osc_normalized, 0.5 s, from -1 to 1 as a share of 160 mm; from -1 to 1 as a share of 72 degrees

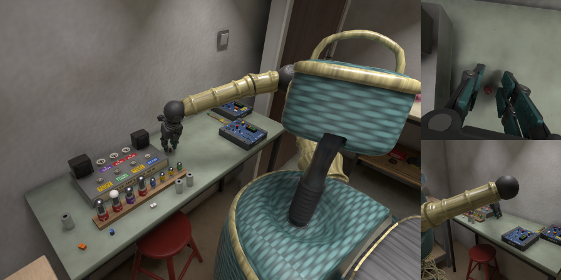R 754 -65 37, 34 -2 -94, -6 -100 0, 31. Base. Camera -89 347 741, 64 -50 -59, -59 -81 5

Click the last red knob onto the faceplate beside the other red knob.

[-0.006, -0.001, -0.049, 0.000, 0.000, 0.000, 1.00, 0.000, 0.000, 0.000]
